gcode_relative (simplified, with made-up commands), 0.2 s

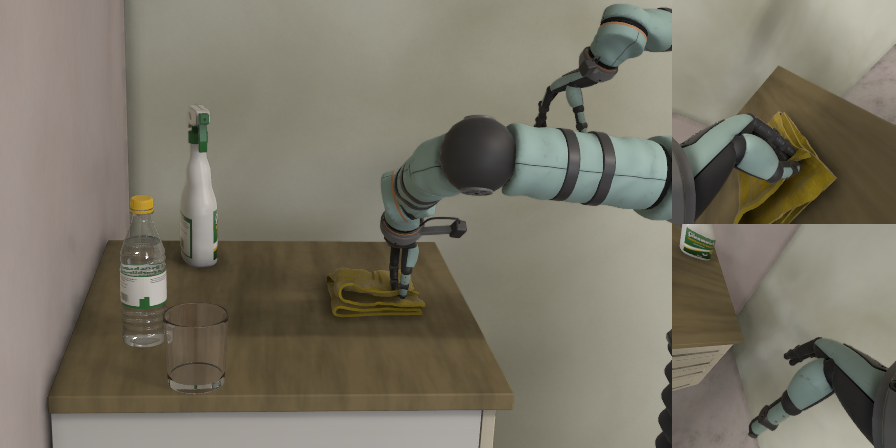R 504 12 246, 0 0 -100, 100 0 0, 81, tips 13 -10 103, 18 89 104, 3 90 105. L 496 354 29, -4 2 -100, -85 52 4, 8, tips 13 -28 105, 18 -48 106, 4 -49 106. Camera -690 1369 627, 76 -57 -30, -59 -81 3

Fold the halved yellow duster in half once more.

T2 G91 G1 X1.7 Y-0.7 Z0.1 A0.0 B0.0 C0.0 S0.0
T2 M100 (thumb) 0.1 -2.8 0.1
T2 M100 (index) 0.0 3.4 -0.7
T2 M100 (middle) 0.0 3.1 0.1
